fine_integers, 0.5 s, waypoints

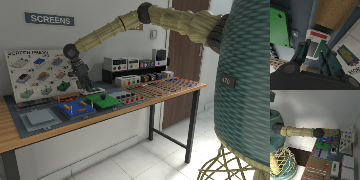R 670 -655 51, -30 -22 -93, 59 -81 0, 38. Base. Camera 487 412 349, -10 -95 -29, -99 10 3
66993,-65522,5150,28272,9258,-5433,3833,0,0,0

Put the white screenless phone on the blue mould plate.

66792,-65447,3261,28279,9263,-5425,8433,-2,0,-1
